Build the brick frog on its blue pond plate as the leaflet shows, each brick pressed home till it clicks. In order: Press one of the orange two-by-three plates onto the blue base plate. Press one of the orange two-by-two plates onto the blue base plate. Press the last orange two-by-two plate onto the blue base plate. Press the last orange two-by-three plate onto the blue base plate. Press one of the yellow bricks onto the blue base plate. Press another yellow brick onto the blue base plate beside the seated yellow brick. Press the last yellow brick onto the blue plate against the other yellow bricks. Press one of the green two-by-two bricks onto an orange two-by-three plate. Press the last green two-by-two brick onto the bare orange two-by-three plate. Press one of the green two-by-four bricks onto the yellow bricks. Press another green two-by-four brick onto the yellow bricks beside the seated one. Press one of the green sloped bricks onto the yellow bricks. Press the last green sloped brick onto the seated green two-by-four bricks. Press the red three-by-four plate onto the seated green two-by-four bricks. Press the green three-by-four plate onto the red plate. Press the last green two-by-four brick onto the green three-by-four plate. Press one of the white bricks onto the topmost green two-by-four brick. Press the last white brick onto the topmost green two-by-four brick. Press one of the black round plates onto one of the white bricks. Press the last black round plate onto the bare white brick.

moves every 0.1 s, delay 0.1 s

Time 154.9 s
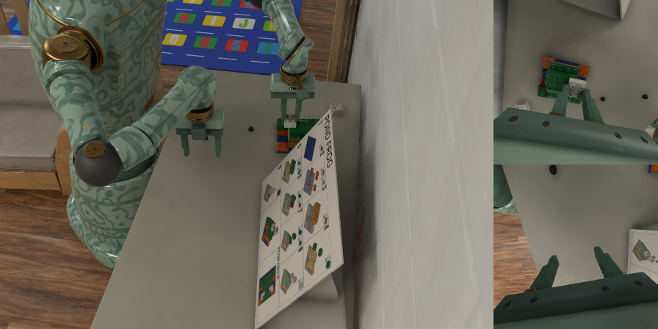C546 R469738489500600500600500496068e423689433 L527739525500600501400500504024e509683594

L497501502
L497503502
L498505501
L499507501
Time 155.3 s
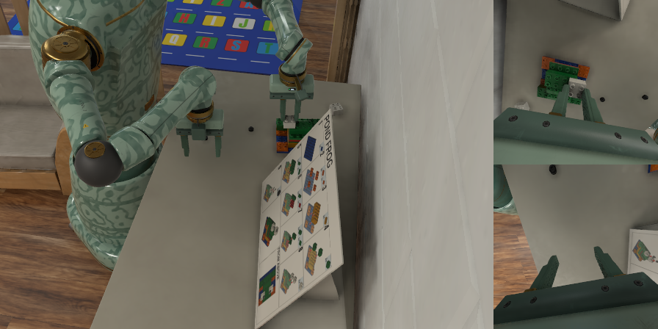C546 R469738489500600500600500496068e423689433 L526740525501600501400501504024e509683594

L499507501
L499508501
L499507501
L499504501
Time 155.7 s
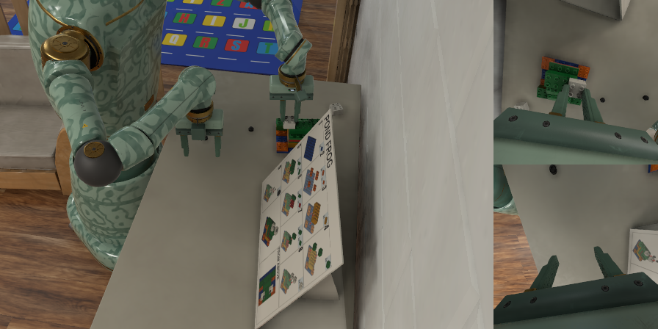C546 R469738489500600500600500496068e423689433 L526740525501600501400501504024e509683594

L499501501
L499500501
hold
hold
hold
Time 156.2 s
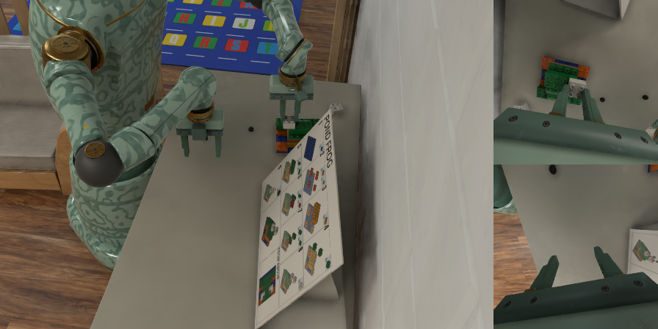C546 R469738489500600500600500496068e423689433 L526740525500600501400500504024e509683595

L500500500500500501511
hold
hold
hold
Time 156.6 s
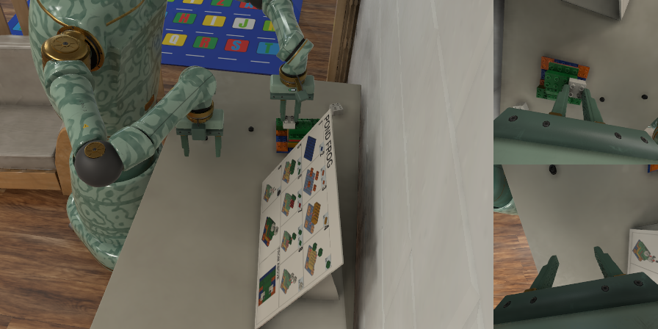C546 R469738489500600500600500496068e423689433 L526740525499600501400499504024e509683594

hold
hold
L500494501
L500485502
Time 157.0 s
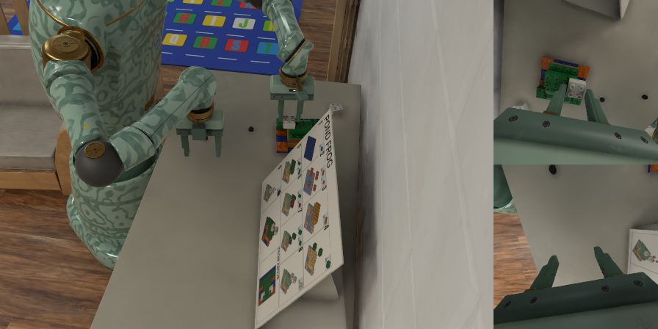C546 R469738489500600500600500496068e423689433 L526740525499600501400499504035e509683594

L509481509500498500500
L523485522500494500500
L534494532500492500500
L538505536500491499500
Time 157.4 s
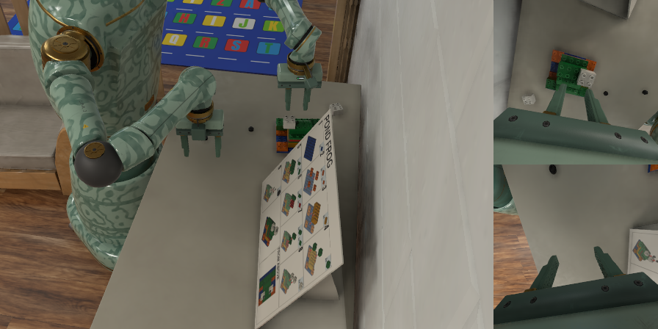C546 R469738489500600500600500496068e423689433 L533734531499600501400499498035e510680598

L539513536500491499500
L538516536500491500500
L537518536500491500500
L537519535500491499500
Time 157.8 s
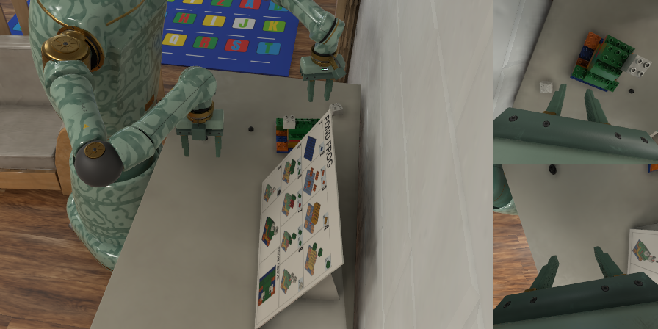C546 R469738489500600500600500496068e423689433 L550739547499600501401499485035e512683607

L535522533500492499500
L531524529499493499500
L521523520500494499500
L510520509
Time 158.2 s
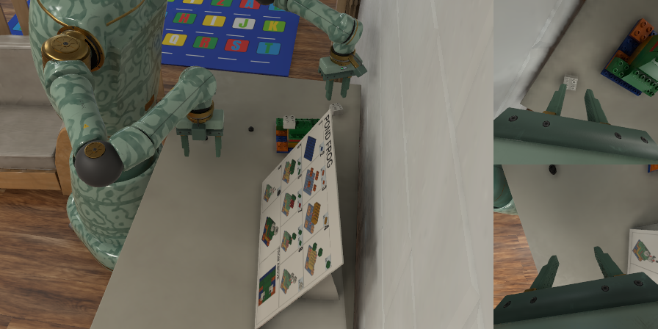C546 R469738489500600500600500496068e423689433 L564749560499600500404499473035e512688610

L502514501500499499500
L500506500
hold
hold
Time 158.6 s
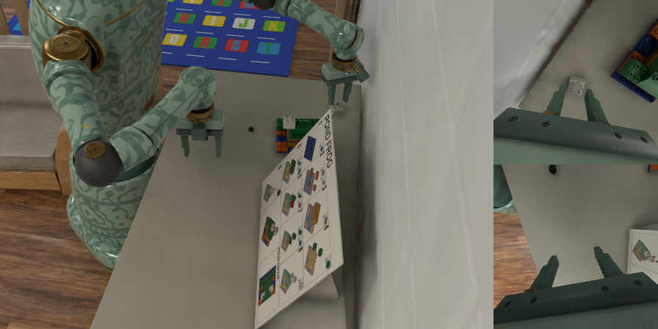C546 R469738489500600500600500496068e423689433 L565754561500600500404500471035e511691608

hold
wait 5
L499505501500500501494
L498511502
L498512501
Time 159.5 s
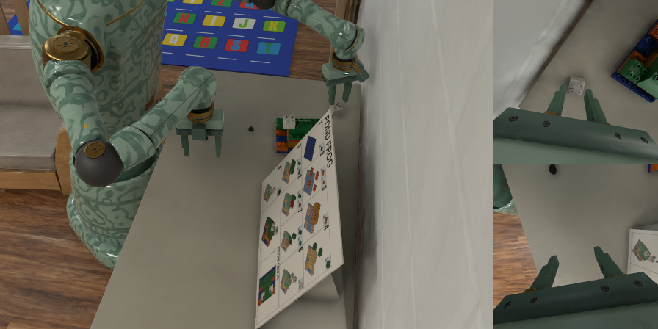C546 R469738489500600500600500496068e423689433 L565755561500600500404500471029e511692608

L498509500
L499505500
hold
hold
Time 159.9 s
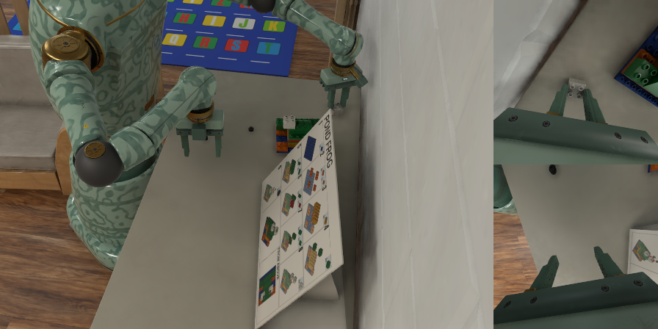C546 R469738489500600500600500496068e423689433 L565759562499600500404499471029e511694608

hold
L499499500500500500470
hold
hold
L500499500
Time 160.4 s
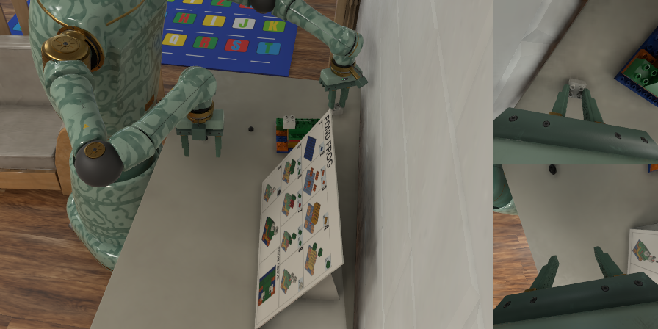C546 R469738489500600500600500496068e423689433 L565759562499600500404499471024e511694608

L500494500
L499487500
L495478494500502500500
L489471483500505500500
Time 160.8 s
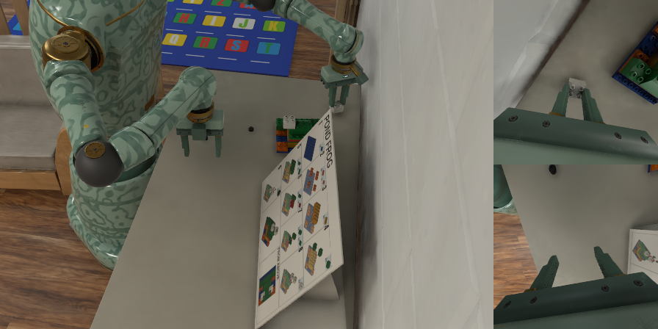C546 R469738489500600500600500496068e423689433 L564754561499600500404500473024e511692609

L484469473500508500500
L480472468500509500500
L477474464500509500500
L477477463500509500500e497485478
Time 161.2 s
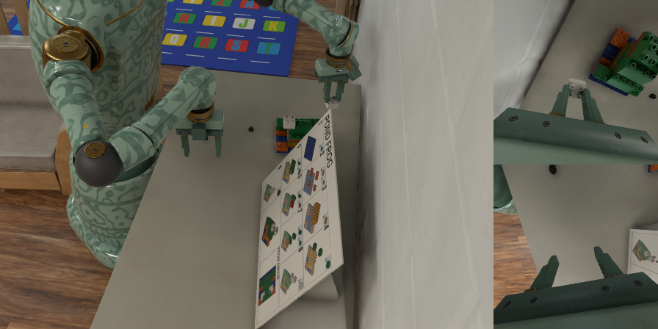C546 R469738489500600500600500496068e423689433 L558743550500600500401500483024e511687605

L476479462500509500500
L476480462500509500500
L477484463500509500500
L479490466499508500500
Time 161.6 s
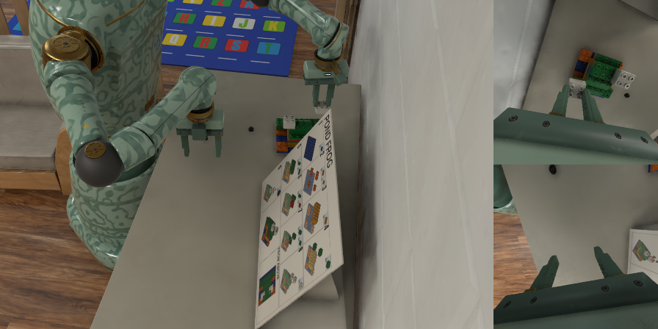C546 R469738489500600500600500496068e424689433 L546734531500600500400500498024e508681592

L484499476499505500500
L493508489500503500500
L498510497
hold
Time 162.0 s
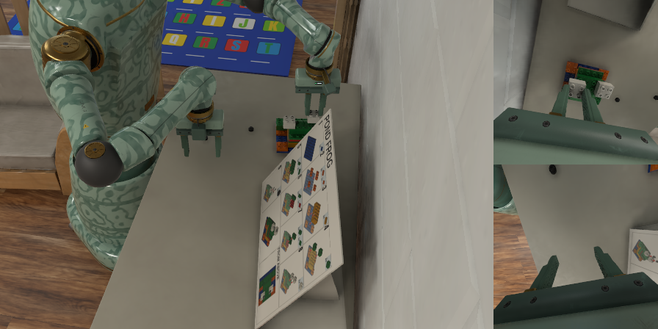C546 R469738489500600500600500496068e423689433 L542735525500600500400500504024e506682587

hold
L500499501
L500500501
hold
hold
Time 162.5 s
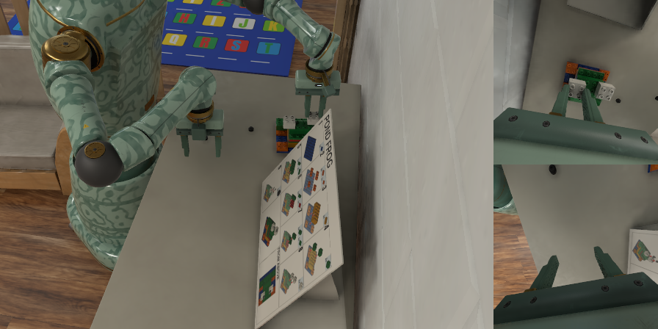C546 R469738489500600500600500496068e423689433 L542736525500600500400500504024e506682586

hold
L499503500
L500506500
L500507500500499500500
L499506500
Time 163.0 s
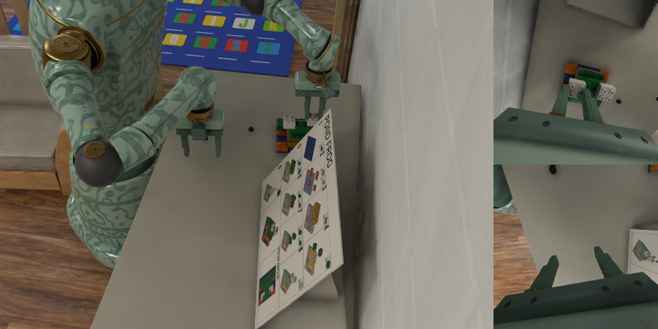C546 R469738489500600500600500496068e423689433 L542738524500600500400500503024e506684586

L498503501
L499501503
L501500502
L502501499
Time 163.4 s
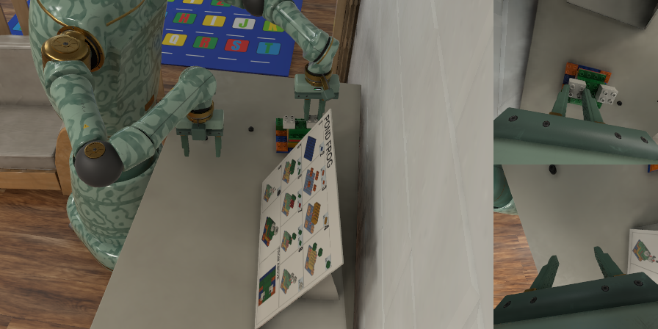C546 R469738489500600500600500496068e423689433 L542739525500600500400500503024e506684587

L502503498
L501506499
L500508500
L500508500
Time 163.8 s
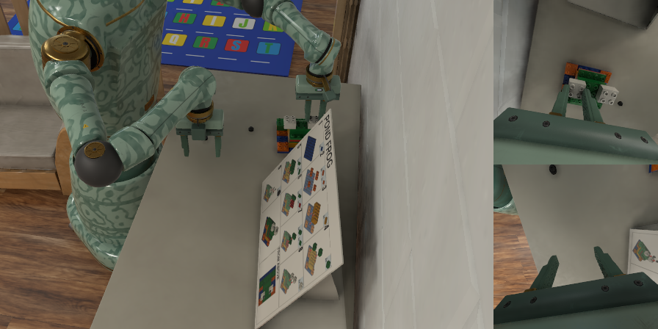C546 R469738489500600500600500496068e423689433 L543740524500600500400500503025e505685585

hold
hold
L500504500
L500501500
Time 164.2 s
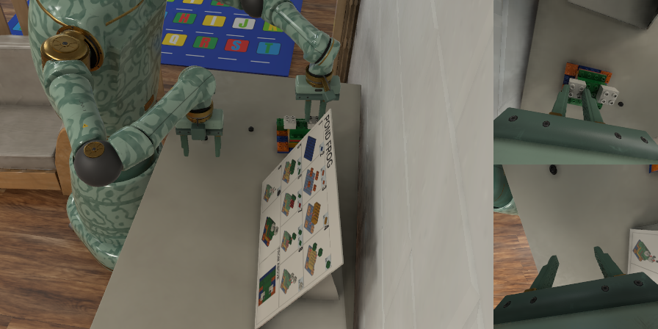C546 R469738489500600500600500496068e423689433 L543740524500600500400500503024e505685586

L500500500
hold
hold
L500500500500500500511
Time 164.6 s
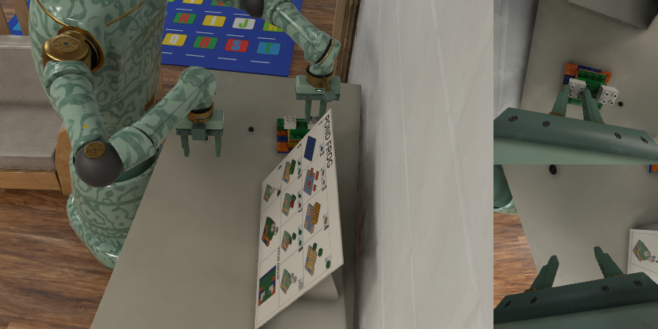C546 R469738489500600500600500496068e423689433 L543740524500600500400500503024e505685586

hold
hold
hold
L499494501
L498485501
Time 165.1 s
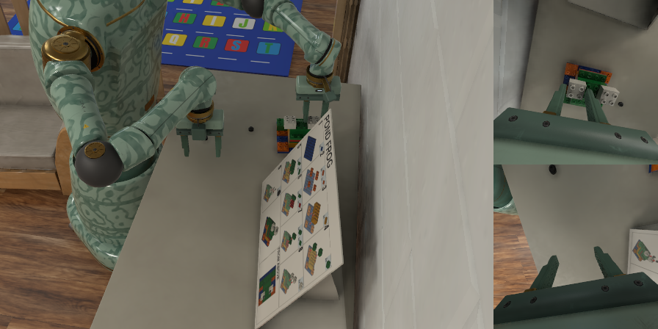C546 R469738489500600500600500496068e423689433 L543740524500600500400500503035e505684586

L488481505
L470484511500499500500e512489531
L457492518500498500500
L451500521
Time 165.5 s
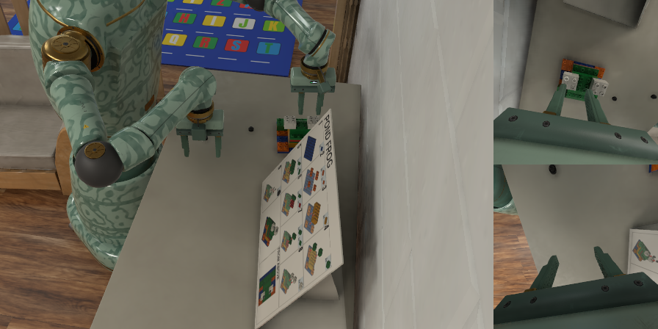C546 R469738489500600501600500496068e423689433 L537734526500600500400500502035e508681592

L449508521500498501500
L450512520500497501500
L453518519
L457526518501498501500
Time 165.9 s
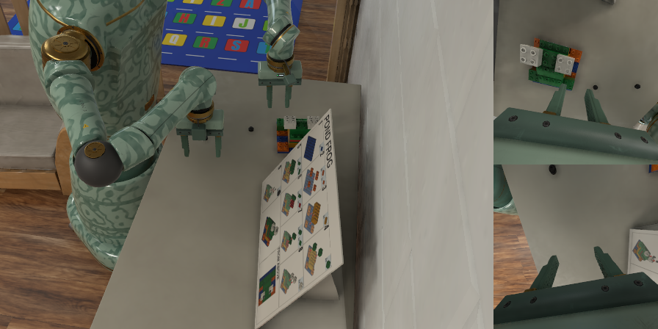C546 R469738489500600501600500496068e423689433 L514737536501600499400501498035e512681609

L465533515501498501500
L476538509500498501500
L486535505
L494526502500499501500
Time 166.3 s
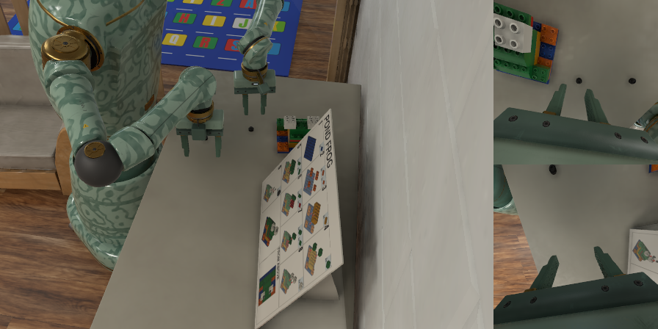C546 R469738489500600500600500496068e423689433 L501752541500600500400500496035e512689612

L498515501
L499506500
hold
hold
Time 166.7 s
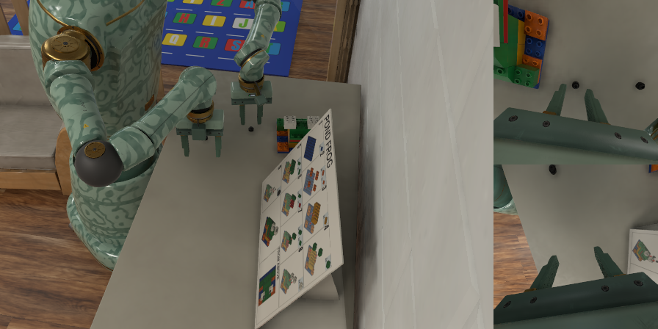C546 R469738489500600500600500496068e423689433 L500757542500600500400500495035e511692612

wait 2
L500501500500500500478
L500504500
L500507500
L500509500
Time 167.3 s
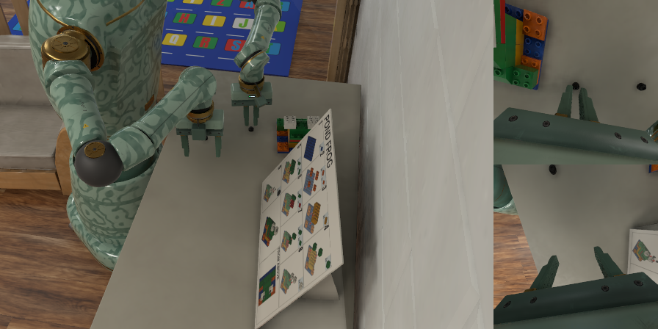C546 R469738489500600500600500496068e423689433 L500759542500600500400500495013e511693612

L500509500
L500507500
L500504500
hold
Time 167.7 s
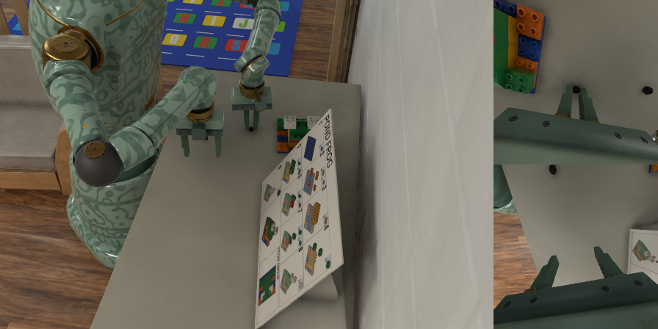C546 R469738489500600500600500496068e423689433 L501762541500600500400500495013e511696612

hold
hold
R499500500499500500460 L500499501500500500486
R499500500499500500460
R500499501500500500466
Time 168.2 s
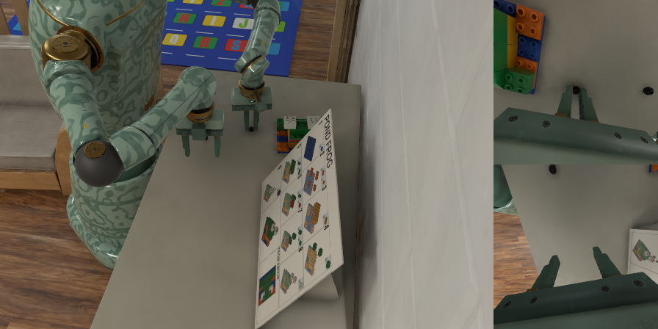C546 R469738489500600500600500496033e424689434 L501762542500600500400500495008e511696612

hold
hold
L499500500
R499501505 L499494500
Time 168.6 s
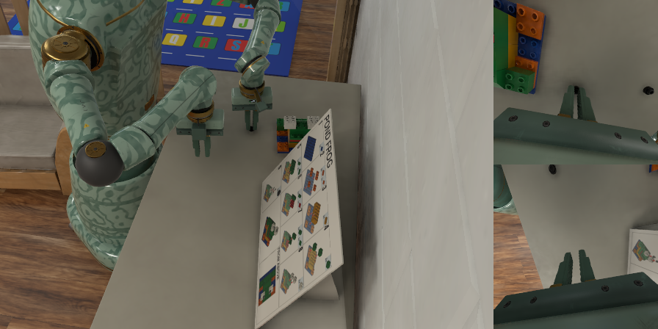C546 R469738489500600500600500496014e424689434 L501762542500600500400500495008e511696612

R498503513 L499485500
R498506524500499500500 L504472498500501499500
R498510536500498500500 L509460496500502500500
R498512544500497500500 L518455492
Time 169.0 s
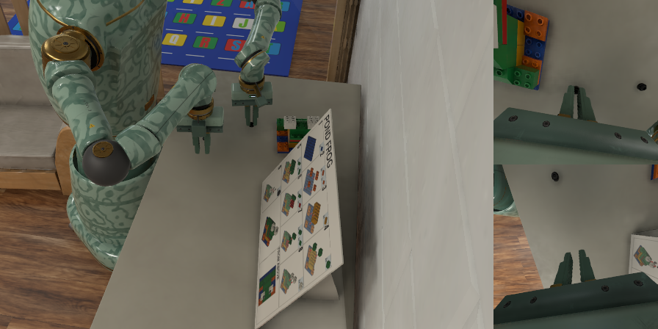C546 R469740497500600500600500497014e431692438 L502754541500600500400500496008e512688611

R497513548500496500500 L528458487501502500500
R497515549500496500500 L536466483
R497516548501497499500 L541473480500502500500
R497517545501497499500 L545479479499502500500
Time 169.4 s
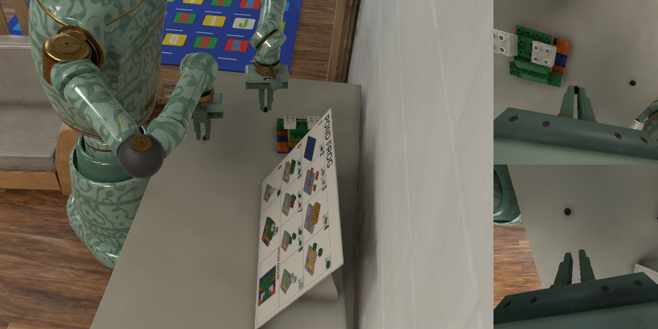C546 R468746517500600499600500502014e447699451 L515737535499600501400499499008e511679605

R497518539501497500500 L546483479499502499500
R498518528500497500500 L545488479
R499517513e505508511 L543494480499501498500
R500512503e500502501 L532502485500502498500
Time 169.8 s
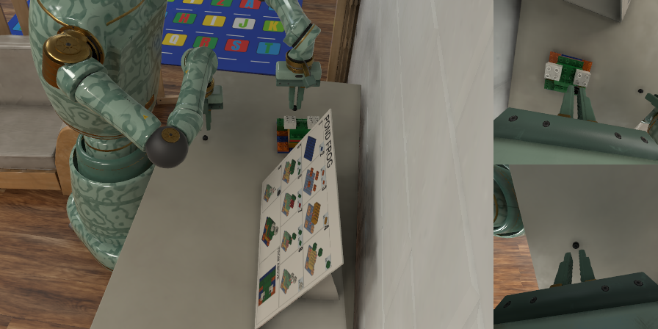C546 R467753531500600499600500506014e453704461 L532731527499600500400499501008e509678594

R500505500501500500500e499500498 L516511492
L505513498
hold
hold
